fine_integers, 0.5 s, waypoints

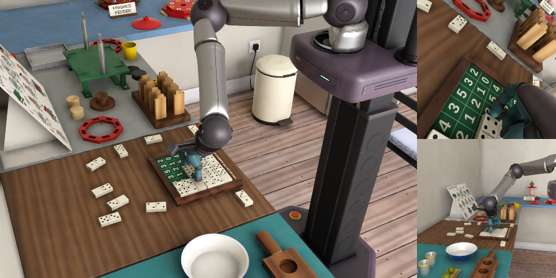R 477 -27 20, 0 0 -100, -2 -100 0, 29, tips 16 17 107, 16 77 108, 6 45 63, -10 43 56, -22 41 51. Base. Camera 910 896 869, -38 -72 -58, -89 45 3
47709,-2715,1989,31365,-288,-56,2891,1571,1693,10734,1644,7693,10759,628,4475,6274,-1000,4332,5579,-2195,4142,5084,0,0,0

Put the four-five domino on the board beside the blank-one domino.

47666,-2626,2131,31371,-276,-67,3407,1523,1291,10937,1600,7999,11089,628,4426,6470,-1029,4270,5604,-2128,4159,5155,-39,29,-2
